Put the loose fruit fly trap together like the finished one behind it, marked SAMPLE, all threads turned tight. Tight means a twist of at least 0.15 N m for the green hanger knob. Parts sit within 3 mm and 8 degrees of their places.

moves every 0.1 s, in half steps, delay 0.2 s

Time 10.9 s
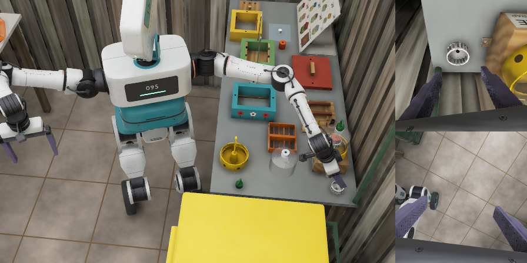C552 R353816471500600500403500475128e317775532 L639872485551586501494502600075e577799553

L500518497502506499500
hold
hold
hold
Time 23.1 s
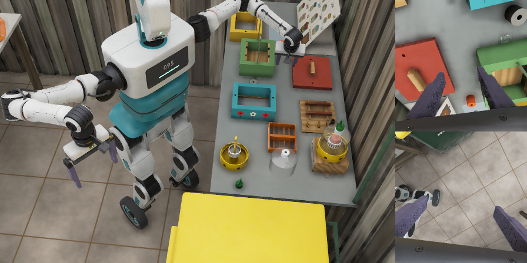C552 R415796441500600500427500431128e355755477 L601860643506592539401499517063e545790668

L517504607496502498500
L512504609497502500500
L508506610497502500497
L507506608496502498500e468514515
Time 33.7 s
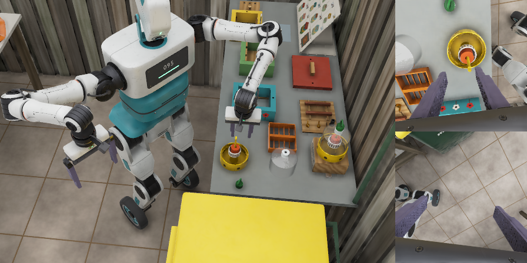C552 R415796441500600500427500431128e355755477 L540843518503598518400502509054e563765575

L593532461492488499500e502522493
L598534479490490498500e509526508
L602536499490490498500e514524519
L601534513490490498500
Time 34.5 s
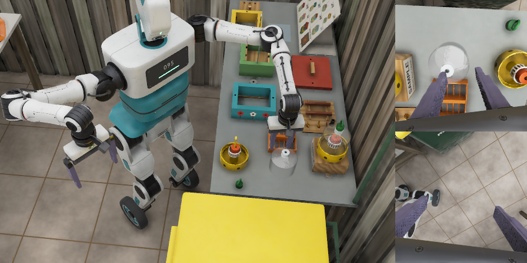C552 R415796441500600500427500431128e355755477 L579852509500600504400500490054e567774580

L504520499496496498500
L499506498
hold
hold
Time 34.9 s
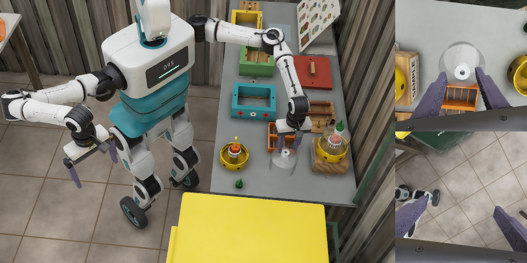C552 R415796441500600500427500431128e355755477 L586859511500600500401500485054e568778582

hold
L500500500
L500512500
L498534501
L498542501500500500471
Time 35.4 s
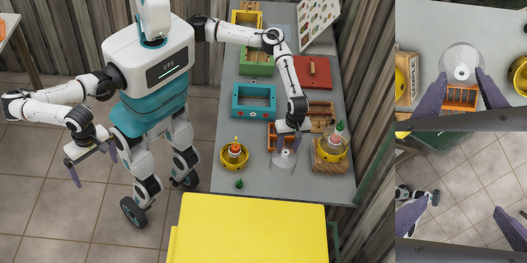C552 R415796441500600500427500431128e355755477 L585859510500600500401500485054e568778582

L497530500
L499512498
L500504500
hold
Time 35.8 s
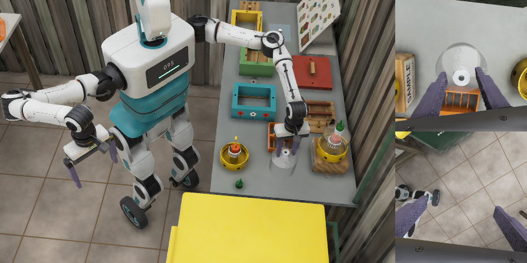C552 R415796441500600500427500431128e355755477 L585866510500600500401500485054e568782582

hold
hold
hold
L500502500500500500492
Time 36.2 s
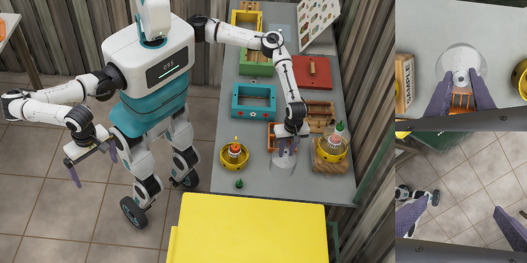C552 R415796441500600500427500431128e355755477 L585866510500600500401500485031e568782582

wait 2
L498488501e500486500
L497474500
L482452494
L464440489
L447430485
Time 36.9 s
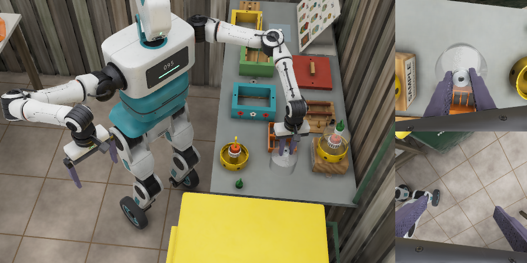C552 R415796441500600500427500431128e355755477 L584863510500600500401500485031e568779582

L432426482
L426426482e489456491
L425426483e487454488
L427426492e488458492
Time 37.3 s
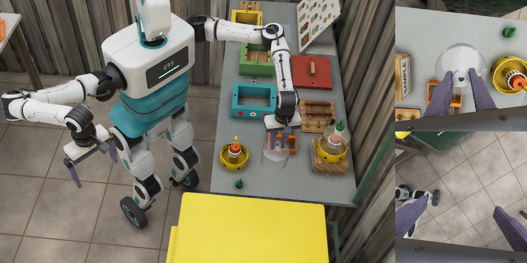C552 R415796441500600500427500431128e355755477 L572848507501600500401500485031e568772582

L428426502e489460499
L429426516e492462509
L431426531e494458521
L435430541e495458528
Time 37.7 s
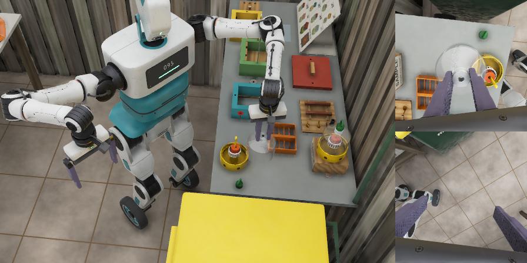C552 R415796441500600500427500431128e355755477 L556832506501600500401501485031e565763581

L437442547
L443478544
L452522536
L464566526
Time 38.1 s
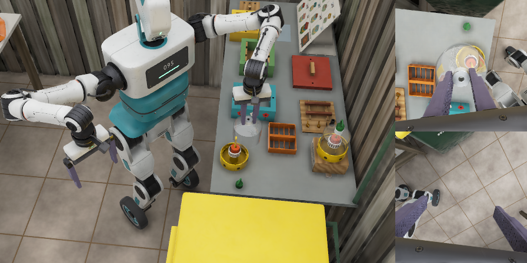C552 R415796441500600500427500431128e355755477 L542818515501600499401501485031e564754586

L478592517e513532499
L489598509e510536494
L495590504e509536492
L496568501
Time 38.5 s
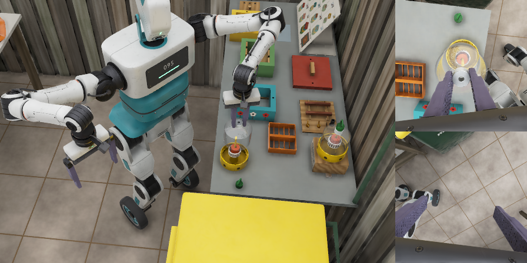C552 R415796441500600500427500431128e355755477 L535833520500600500401500485031e566758588

L497544500
L500520500
hold
hold
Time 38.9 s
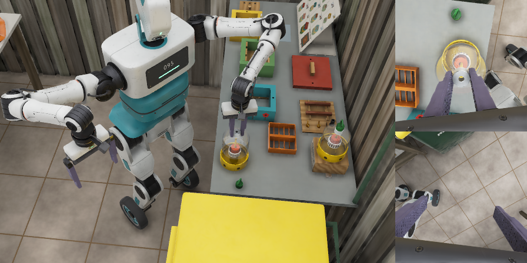C552 R415796441500600500427500431128e355755477 L534846520500600500401500485031e567764587

hold
L498504501
L497508503
L498514501
L500516500
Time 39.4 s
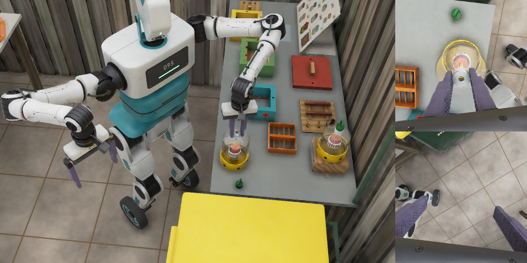C552 R415796441500600500427500431128e355755477 L534847521500600500401500485031e568765587

L500520500
L500524500
L500528500
L500530500
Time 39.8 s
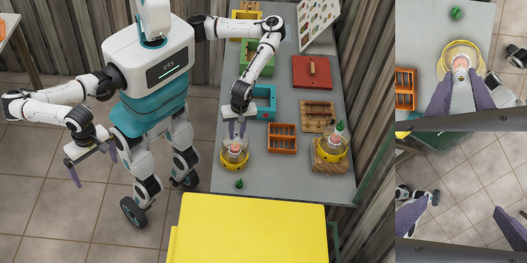C552 R415796441500600500427500431128e355755477 L534851521500600500401500485031e568767586

L500524500
L500518500500500500519
L500510500
hold
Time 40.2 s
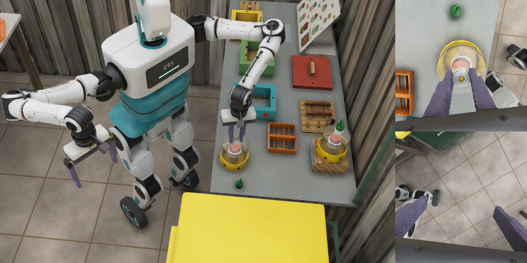C552 R415796441500600500427500431128e355755477 L534857521500600500401500485031e568770585

hold
hold
hold
hold
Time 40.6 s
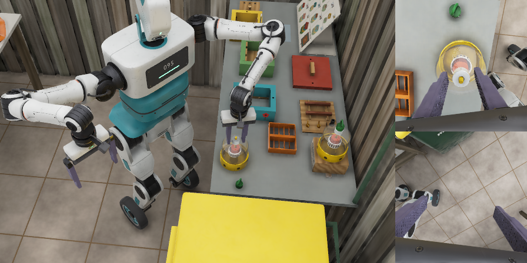C552 R415796441500600500427500431128e355755477 L534858521500600500401500485050e568771585

hold
L502484499
L502470493e496480498
L503466470e490480482
L507476444500502500503e483490459
L510498417
